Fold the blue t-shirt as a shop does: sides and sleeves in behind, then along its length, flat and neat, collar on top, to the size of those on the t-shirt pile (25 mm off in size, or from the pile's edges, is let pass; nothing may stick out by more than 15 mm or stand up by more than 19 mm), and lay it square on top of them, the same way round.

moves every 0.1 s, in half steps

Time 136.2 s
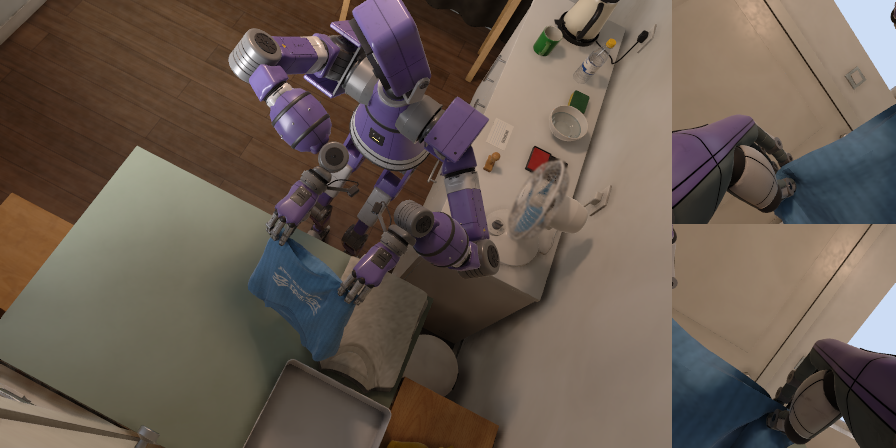C565 R524793368470587460449450430001t519533624i522550625m504547626r487547622e500749460 L564793339470587460551550570000t518456622i526440626m504441627r487447622e650810372

B494500525
hold
B500500501
B500500502
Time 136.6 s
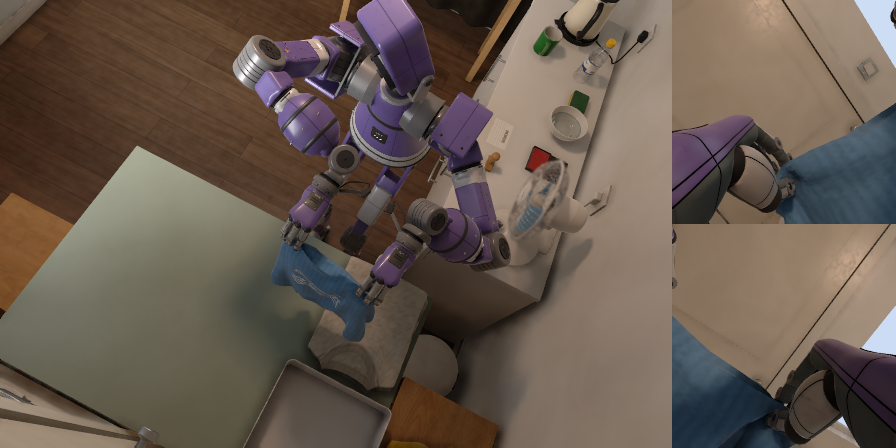C565 R530793366472587459452450428001t519533624i522550625m504547626r487547622e502749457 L571793339472587459548550572000t518456622i526440626m504441627r487447622e656810375

B499500505
B498500507
B498500508
B498500510
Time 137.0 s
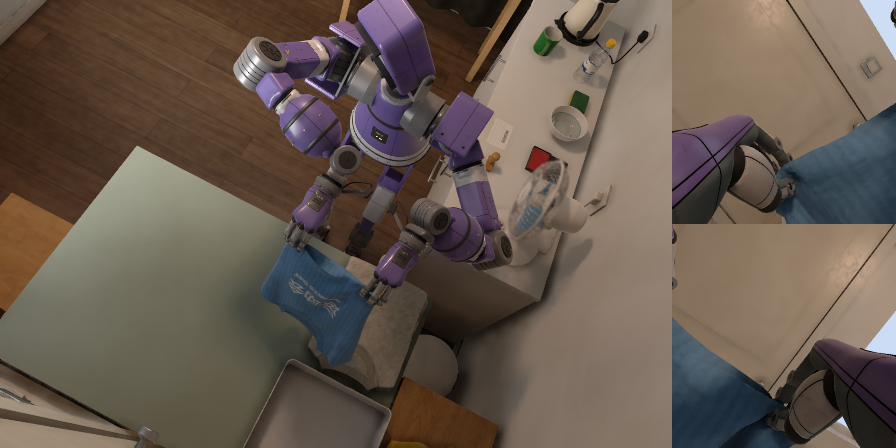C565 R532793366473587458454450427001t519533624i522550625m504547626r487547622e503749455 L574793339473587458546550573000t518456622i526440626m504441627r487447622e658810377

B497500511
B497500513
B496500514
B496500515
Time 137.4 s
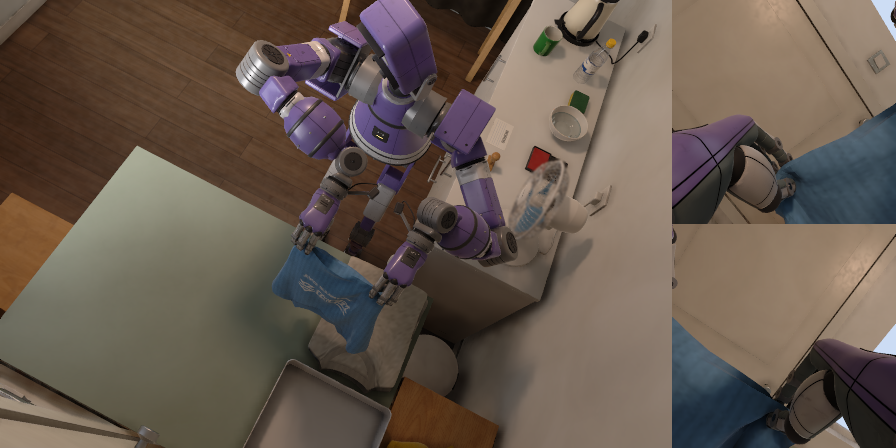C565 R537793364475587457456450425001t519533624i522550625m504547626r487547622e504749453 L580793339474587457544550575000t518456622i526440626m504441627r487447622e663810380

B496500516
Lt502474486 B496500517
B496500518
B496500518
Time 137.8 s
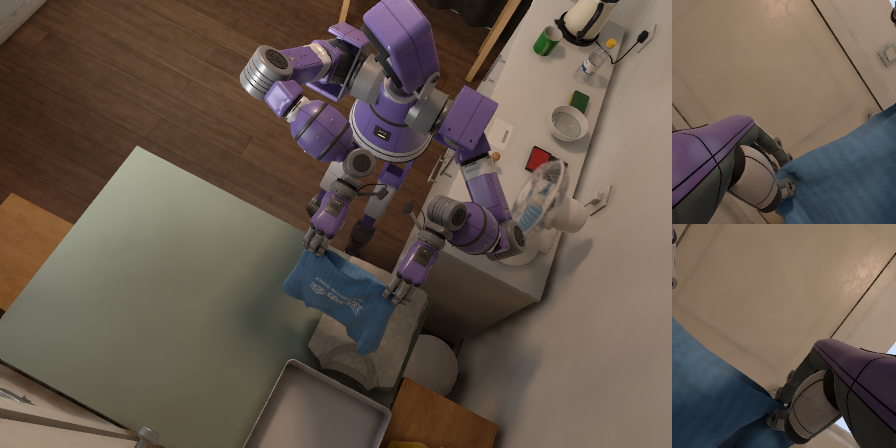C565 R544793363477587456460450423001t519533624i522550625m504547626r487547622e507749450 L588793340477587456540550577000t517456622i526440626m504441627r487447622e669810385

B496500517
Rt501534484 B495500518
B495500518
B496500518
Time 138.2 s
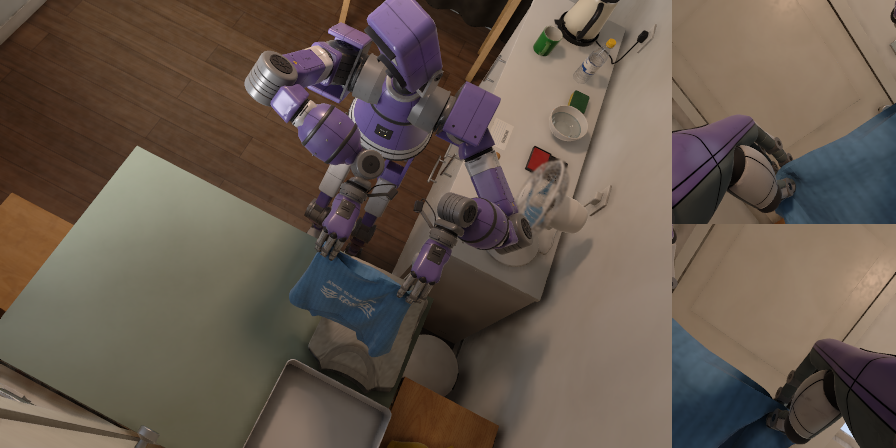C565 R551793362479587455464450421001t519533624i522550625m504547626r487547622e510749447 L596793341479587455536550579000t517456622i526440626m504441627r487447622e675810390

B496500517
B496500518
B496500516
B496500515
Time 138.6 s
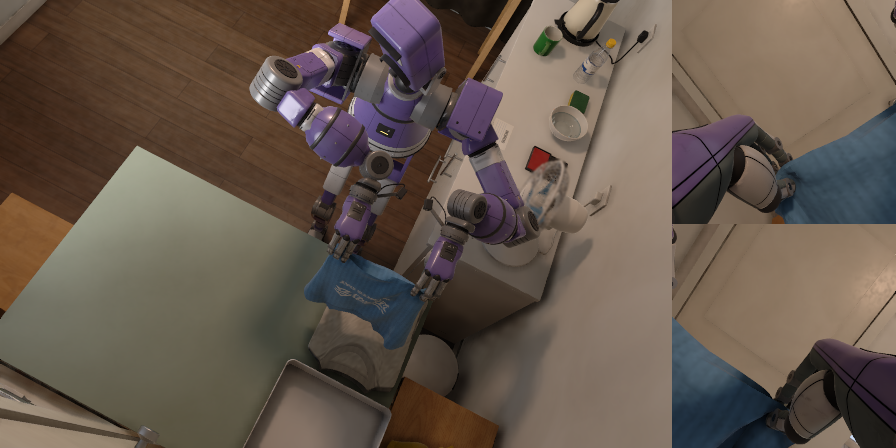C565 R558793361481587454468450419001t519533624i522550625m504547626r487547622e512749444 L604793343481587454532550581000t517456622i526440626m504440627r487447622e680810396

B496500514
B497500513
B497500512
B498500510
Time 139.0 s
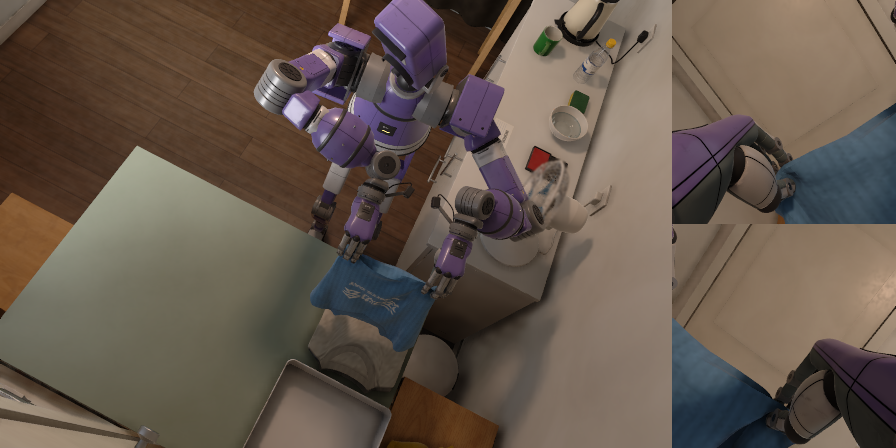C565 R564793361483587453471450418001t519533624i522550625m504547626r487547622e515749442 L610793344483587453529550582000t517456622i526440626m504440627r487447622e684810400

B498500509
B498500507
B499500505
B499500504
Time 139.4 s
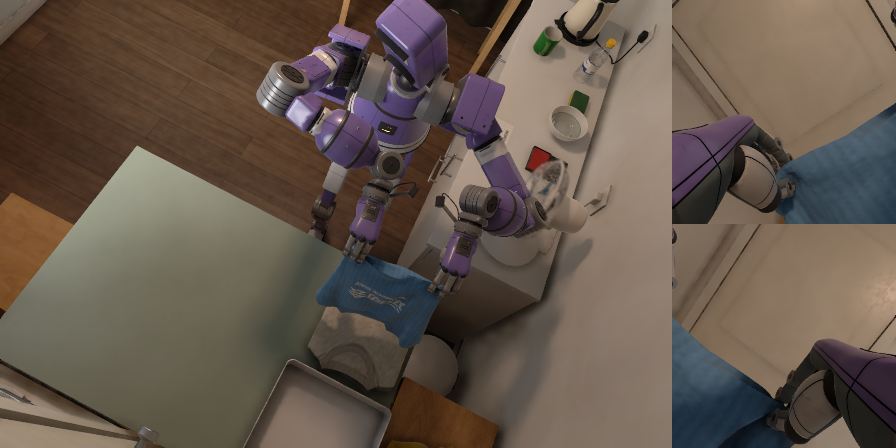C565 R567793361484587453473450418001t519533624i522550625m504547626r487547622e516749440 L614793345484587453527550582000t517456622i526440626m504440627r487447622e686810402

hold
hold
B500500501
B500500502
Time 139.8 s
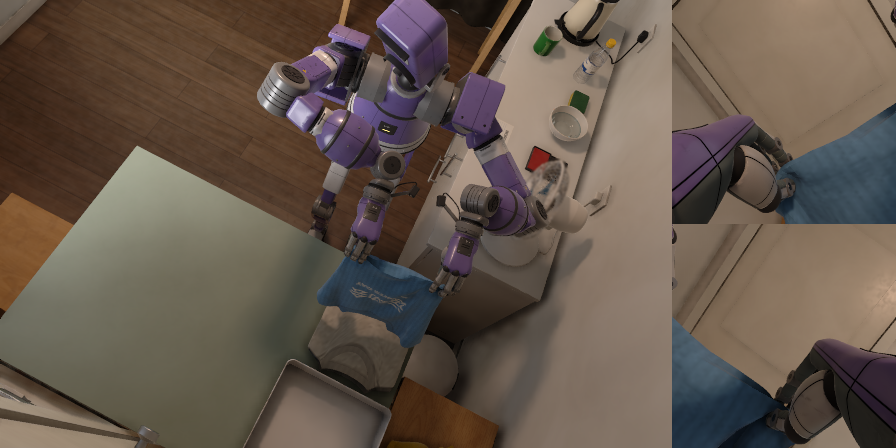C565 R568793361484587453473450417001t519533624i522550625m504547626r487547622e516749440 L614793346484587453527550582000t517456622i526440626m504440627r487447622e687810403

B499500504
B499500505
B498500506
B498500506
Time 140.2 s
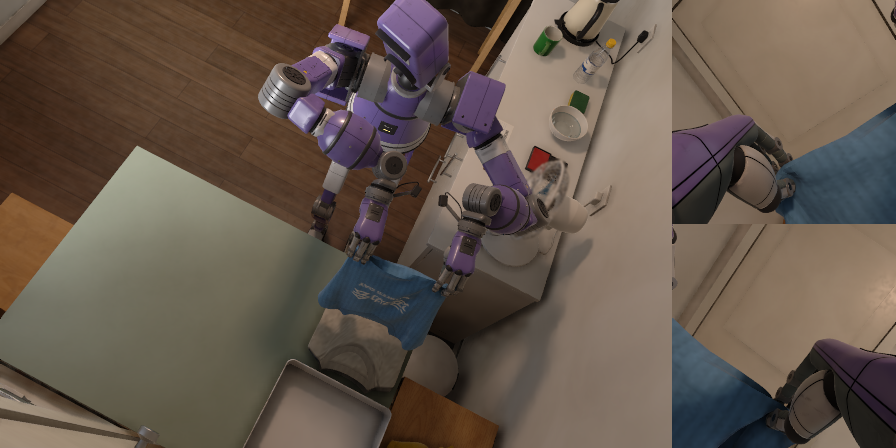C565 R569793360485587453475450417001t519533624i522550625m504547626r487547622e517749439 L617793346485587452526550583000t517456622i526440626m504440627r487447622e688810405

B498500507
B498500508
B498500509
B498500509
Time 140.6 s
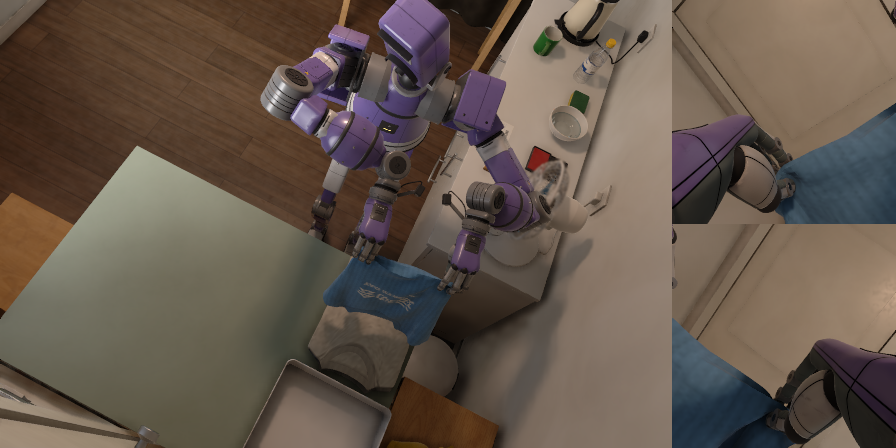C565 R573793361486587452476450417001t519533624i522550625m504547626r487547622e519749438 L620793347486587452524550583000t517456622i526440626m504440627r487447622e690810407

B498500509
B498500509
B498500508
B498500508
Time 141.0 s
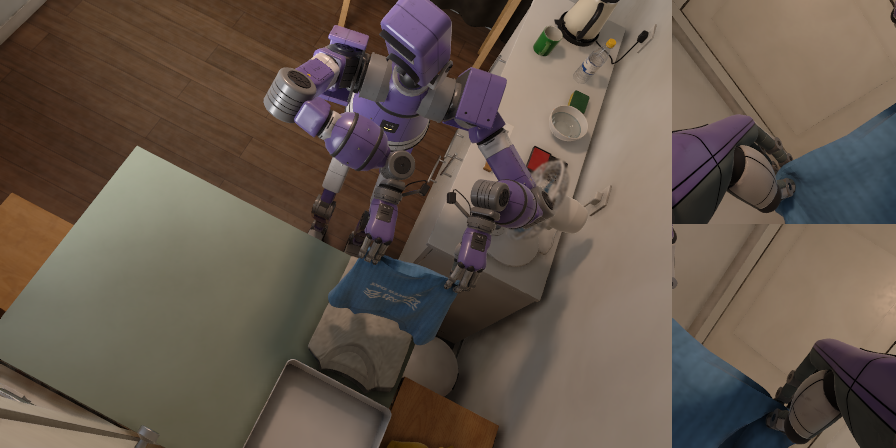C565 R576793361487587452479450416001t519533624i522550625m504547626r487547622e520749437 L624793349487587452522550584000t517456622i526441626m504440627r487447622e693810410

B498500507
L504500501 B503500487
B506499475
hold
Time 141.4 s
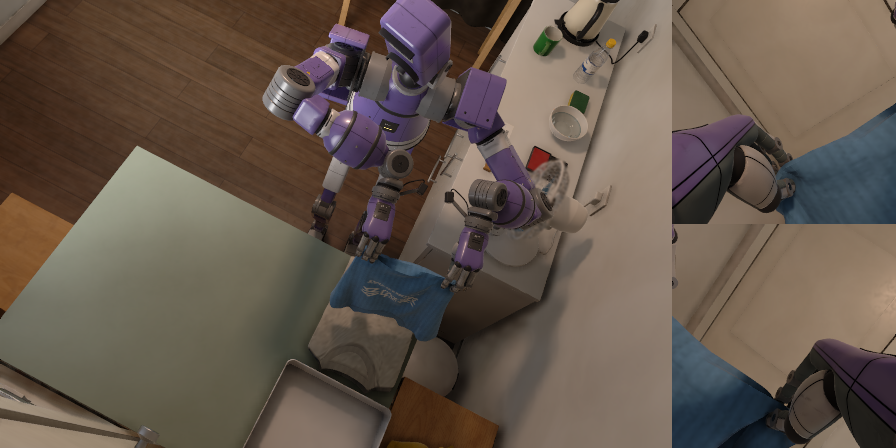C565 R573793361486587452476450417001t519533624i522550625m504547626r487547622e518749439 L620792348486587452524550583000t517456622i526441626m504440627r487447622e690810407

hold
hold
hold
hold
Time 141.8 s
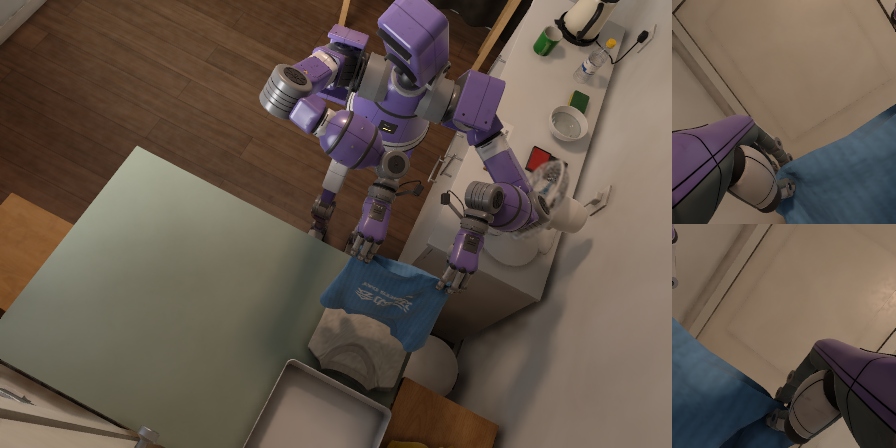C565 R571793361486587452476450417001t519533624i522550625m504547626r487547622e518749439 L619792347486587452524550583000t517456622i526441626m504440627r487447622e689809406

hold
hold
hold
hold
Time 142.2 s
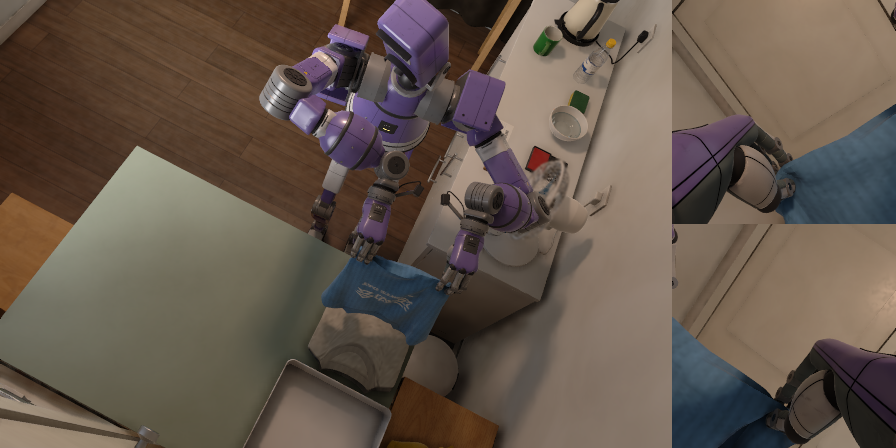C565 R571793361486587452476450417001t519533624i522550625m504547626r487547622e518749439 L618792347486587452524550583000t517456622i526441626m504440627r487447622e689809406

hold
hold
hold
hold
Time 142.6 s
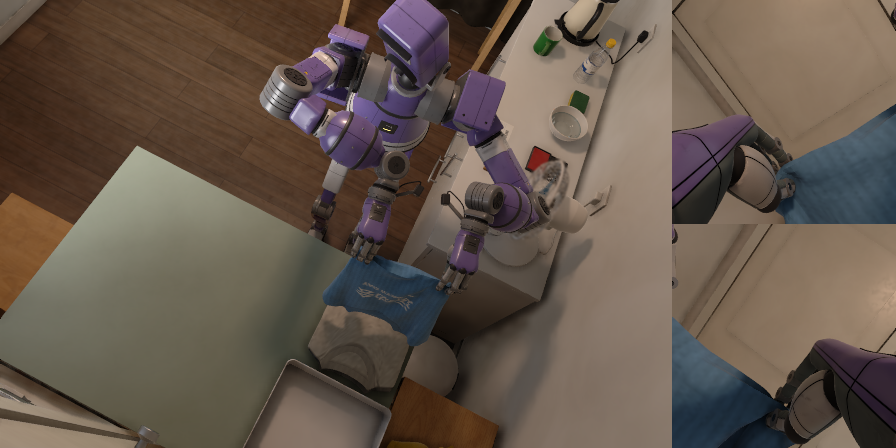C565 R571793361486587452476450417001t519533624i522550625m504547626r487547622e518749439 L618792347486587452524550583000t517456622i526441626m504440627r487447622e689809406

hold
hold
hold
hold
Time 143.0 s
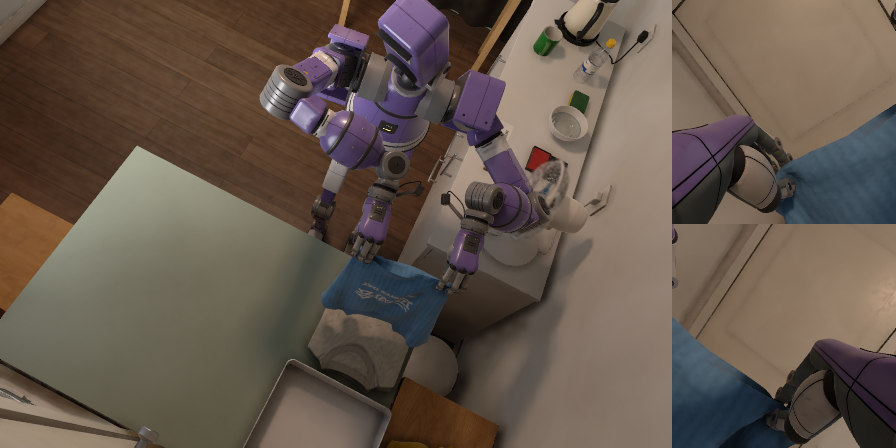C565 R571793361486587452476450417001t519533624i522550625m504547626r487547622e518749439 L618792347486587452524550583000t517456622i526441626m504440627r487447622e689809406

hold
hold
hold
hold
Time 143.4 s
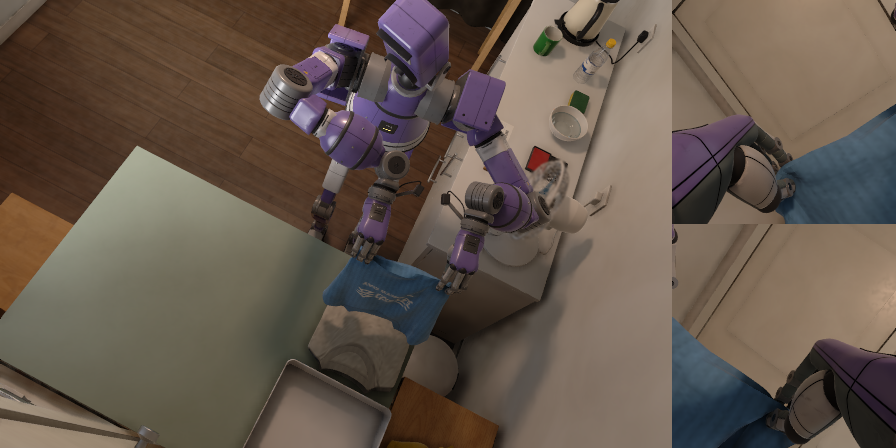C565 R571793361486587452476450417001t519533624i522550625m504547626r487547622e518749439 L618792347486587452524550583000t517456622i526441626m504440627r487447622e689809406

hold
hold
hold
hold
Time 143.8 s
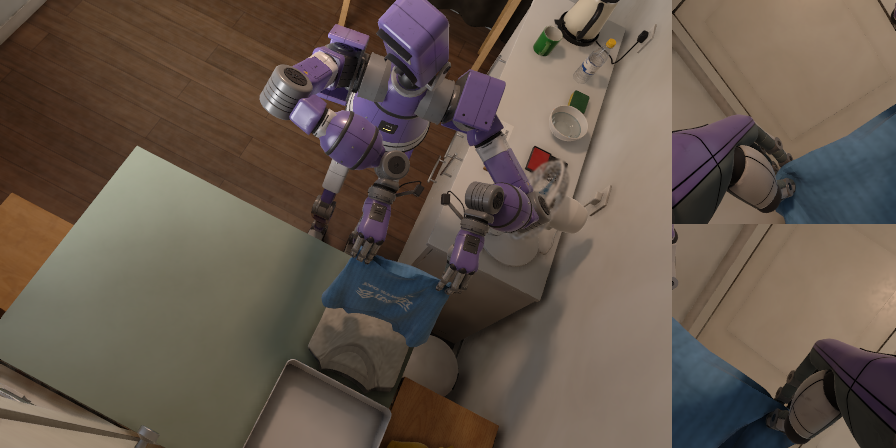C565 R571793361486587452476450417001t519533624i522550625m504547626r487547622e518749439 L618792347486587452524550583000t517456622i526441626m504440627r487447622e689809406

hold
hold
hold
hold
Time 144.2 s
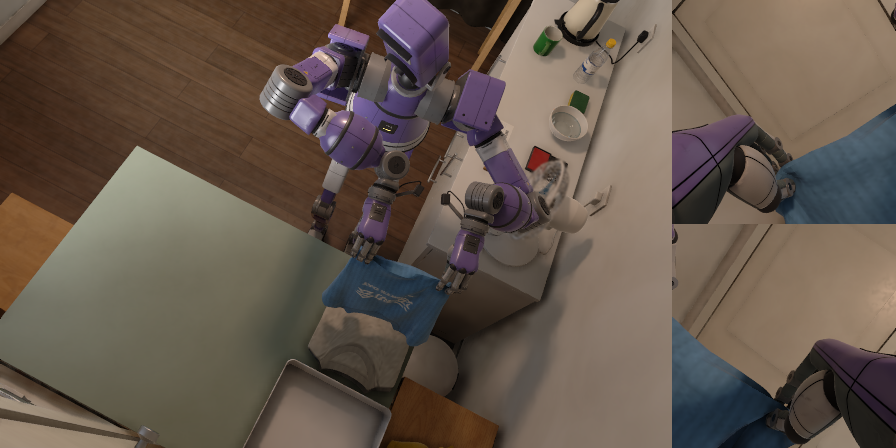C565 R571793361486587452476450417001t519533624i522550625m504547626r487547622e518749439 L618792347486587452524550583000t517456622i526441626m504440627r487447622e689809406

hold
hold
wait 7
R498500491504502499500 L497502489504502499500
R494500482507502496500 L494502476509502496500
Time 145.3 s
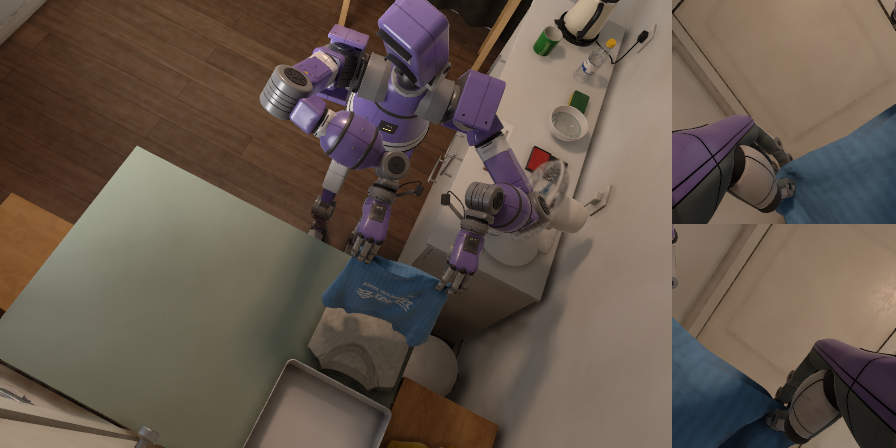C565 R571793360486587453475451416001t519533624i522550625m504547626r487547622e518749439 L618793346486587453525549584000t517456622i526441626m504440627r487447622e689809406

R492500473512504495500 L491504465512504495500
R490502468514506495500 L488504460514506495500
R491502465516506494500 L487504455516506494500
R491502463518506494500 L486502451518506494500
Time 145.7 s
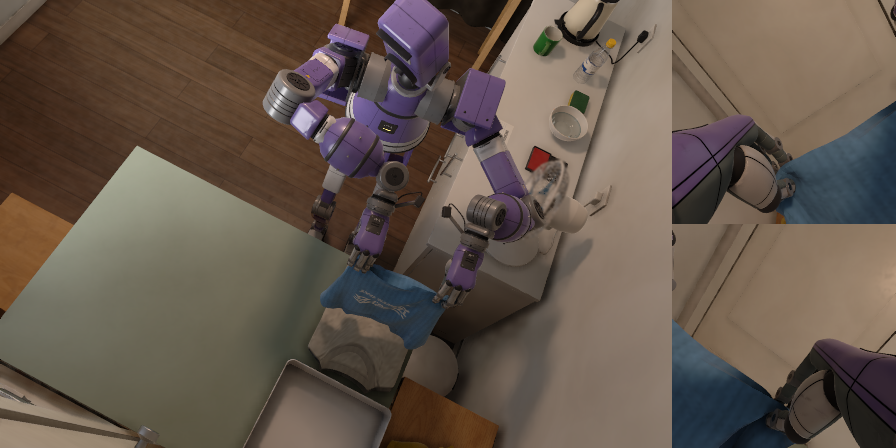C565 R569794354488592463470461413001t519533624i522550625m504547626r487547622e520750436 L616794338488592463530539587000t517456622i526441626m504440627r487447622e682807401

R489504462519508492500 L484502448518508494500i494521491
R490504460519508492500 L483502446519508492500
R488504460519508492500 L483504448519508492500
R489504462519506492500 L484504450516508494500r500502499
